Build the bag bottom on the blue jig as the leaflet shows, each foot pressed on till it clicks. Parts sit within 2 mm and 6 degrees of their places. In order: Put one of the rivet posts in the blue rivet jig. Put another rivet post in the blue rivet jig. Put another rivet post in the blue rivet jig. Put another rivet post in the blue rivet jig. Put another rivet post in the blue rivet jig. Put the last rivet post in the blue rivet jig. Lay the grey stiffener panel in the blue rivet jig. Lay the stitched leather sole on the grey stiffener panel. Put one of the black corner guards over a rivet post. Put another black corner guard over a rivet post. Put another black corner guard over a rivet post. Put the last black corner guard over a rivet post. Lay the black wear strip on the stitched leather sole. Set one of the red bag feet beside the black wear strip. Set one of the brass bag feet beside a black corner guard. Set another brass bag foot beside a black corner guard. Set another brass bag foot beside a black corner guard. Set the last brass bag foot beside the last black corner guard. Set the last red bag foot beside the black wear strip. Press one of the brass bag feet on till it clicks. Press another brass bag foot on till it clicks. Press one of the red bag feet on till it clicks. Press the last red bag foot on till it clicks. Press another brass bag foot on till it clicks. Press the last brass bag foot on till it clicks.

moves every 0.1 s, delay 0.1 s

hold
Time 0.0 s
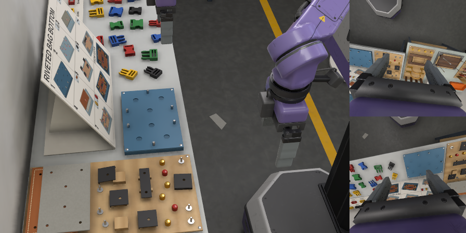C545 R496690519500600500512500401094e566618561 L551674404500600500512500401094e602603470

Le504497496
Le510494490
Le513492486
hold
hold
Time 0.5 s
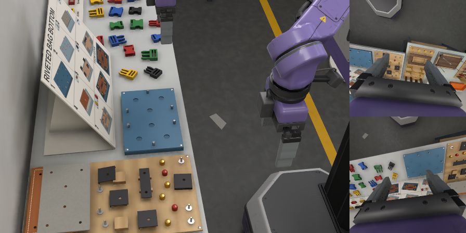C545 R496690519500600500512500401094e566618561 L551674404500600500513500401094e604601467

hold
hold
B503500499
B514500494
B530500487
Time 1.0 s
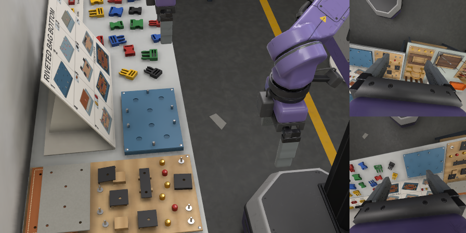C545 R495690519500600500512500401094e566618560 L551674405500600500512500401094e605600466

B543499481
B549499478
B546499480
B534499486
B516500493
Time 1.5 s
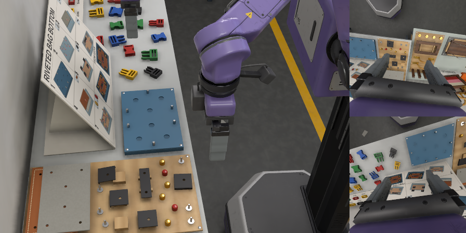C545 R471692527501600500506500400094e548618563 L519675409501600500506500400094e581600466

hold
hold
hold
hold
hold
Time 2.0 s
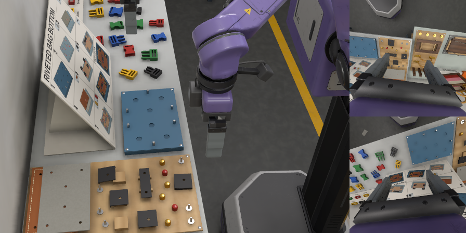C545 R473689527499600500505500400094e545618564 L521673409499600500505500400094e577600467

hold
hold
hold
hold
hold
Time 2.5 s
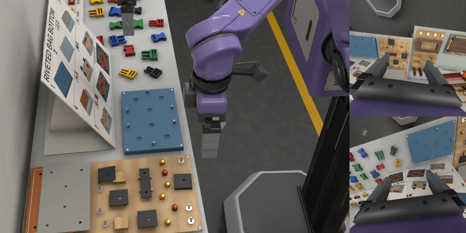C545 R472690527500600500505500400094e545618564 L519674409500600500505500400094e577600467

hold
R497501510 L498509500500500500460
R498499522 L500519500500499500460
R497499541 L500536500500499500460
R495499554 L497549501500498500460
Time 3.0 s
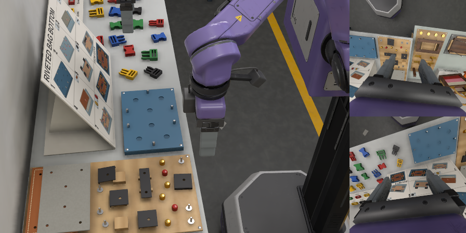C545 R471690532500600500505500400094e545618566 L518678409500600500506500400054e576601466

R493501565 L495559501500498500466e475511495
R492500566 L494562500500498500500e472514493
R493501565 L496563500500498500500e470516491
R494500561 L497563500500498500500
R495500552 L497563500499498500500
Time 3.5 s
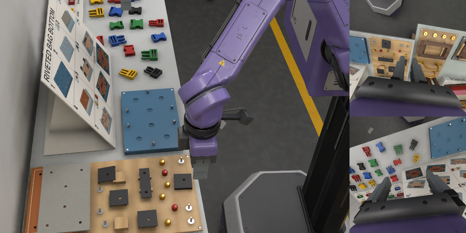C545 R467690563500600500505500400094e546615583 L516708409501600501509501400020e562607462

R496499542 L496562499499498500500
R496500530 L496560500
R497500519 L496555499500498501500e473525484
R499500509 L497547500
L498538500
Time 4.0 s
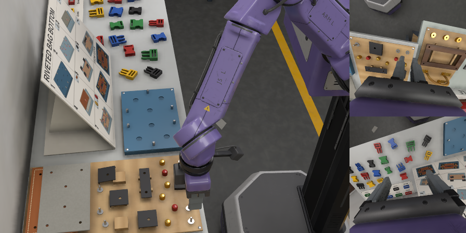C545 R465691576500600500505500400094e546616589 L515732409501600500512500401020e552616455

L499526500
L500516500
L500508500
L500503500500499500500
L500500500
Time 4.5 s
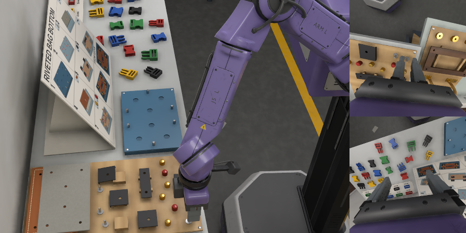C545 R465690576500600500505500400094e546616589 L514742409500600500512500401020e547622451

hold
hold
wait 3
L500494500
L499488500
L493487500
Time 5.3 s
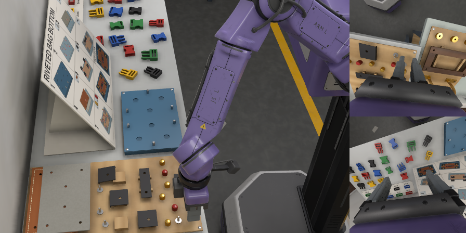C545 R465690576500600500505500400094e546616589 L514741409500600500513500401020e547622451

L487491501
L482500501
L482507501
L487511501
L494510501
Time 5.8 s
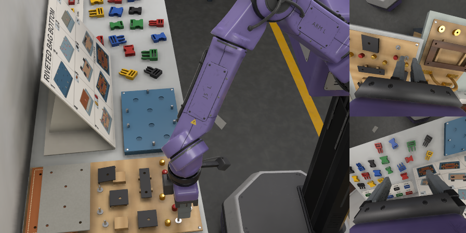C545 R465690576500600500505500400094e546616589 L508739409501600500513500401020e546622453

L499506500
L500502500
hold
hold
hold
hold
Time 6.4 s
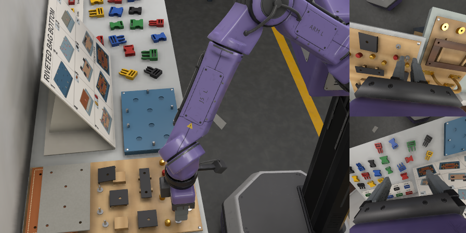C545 R465690576500600500505500400094e546616589 L507741409500600500513500401020e544625452

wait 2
L500503500
L500507500
L500512500
L500514500
L500513501
L500509501499501501500
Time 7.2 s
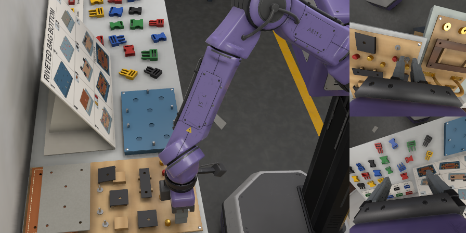C545 R465690576500600500505500400094e546616589 L507745409500600500513500401020e543627451

L500505501
hold
hold
L500500499500500500480
hold
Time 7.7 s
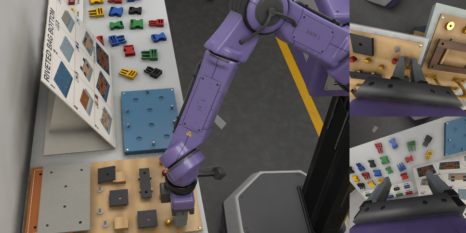C545 R465690576500600500505500400094e546616589 L507747410500600499512499401020e542628450

hold
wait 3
L501500500
Le505494484
Le510491472
Le513490465
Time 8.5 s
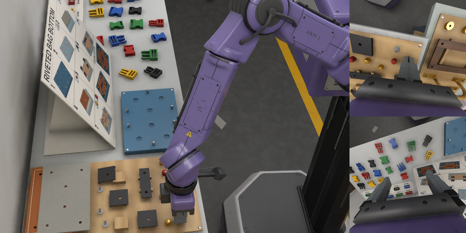C545 R465690576500600500505500400094e546616589 L507747409500600499512499401004e543627449

Le513493467
Le513495467
Le513497468
Le513499468
L500500500e514501469
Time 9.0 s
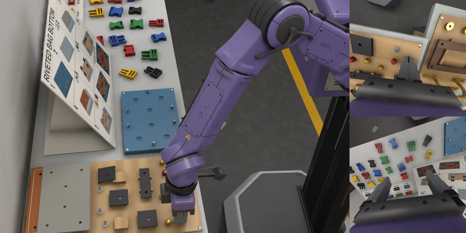C545 R465690576500600500505500400094e546617589 L507747409500600499512500401004e549624434

Le514502469
Le515504469
L500497500e515504472
L500488501e515497482
L499478507e513488497
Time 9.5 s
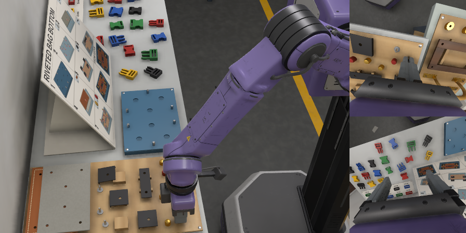C545 R465690576500600500505500400094e546616589 L507747409500600499512500401004e556625420

L498472524500500501500
L496473543500500502500
L495481558500500503500
L494491564500500504500
L493498566500500504500
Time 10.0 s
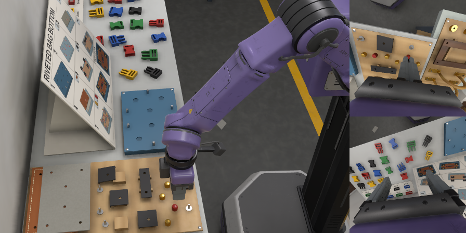C545 R465690576500600500505500400094e546616589 L505736425496600499512499401004e559615430

L493500567500500504500
L494500567500500504500
L494500567500500504500
L494501565500500504500
L494502560500500504500
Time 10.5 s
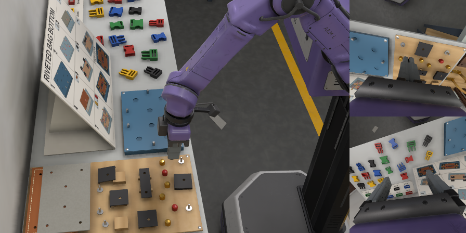C545 R465690576500600500505500400094e546616589 L502736452491600498512499401004e555613447

L495504551501500504500
R500500500 L496506539501500503500
L498508525
L499508513
hold
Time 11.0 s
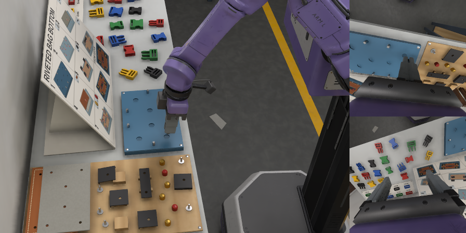C545 R465690576500600500505500400094e546616589 L500739474486599498512500401004e553615464

hold
L500500500
hold
hold
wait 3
L498508500
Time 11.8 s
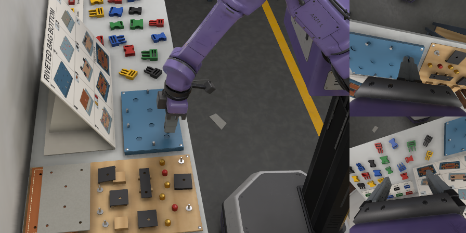C545 R465690576500600500505500400094e546616589 L499740475486599498512500401004e552616464

L496514501
L496516501
L497511500500500501500
L501506500
L503502500500500499500
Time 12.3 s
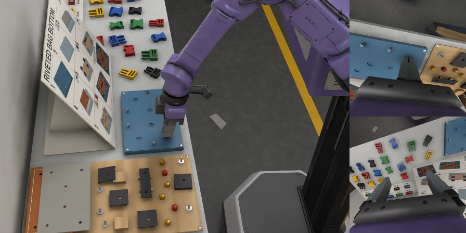C545 R465691576500600500505500400094e546616589 L498745475486599498513500401004e549619465

L502502500501500492500
L499501500502500486500
L498502500501500487500
hold
L499501500500500498500
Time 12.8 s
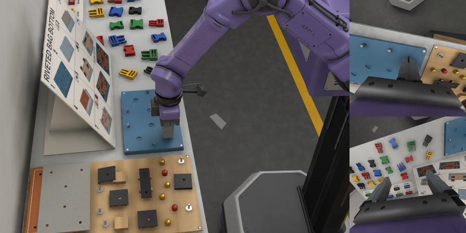C545 R465691576500600500505500400094e546616589 L498745475499600500513500401004e546622461

hold
hold
hold
L499501500500500500511
hold
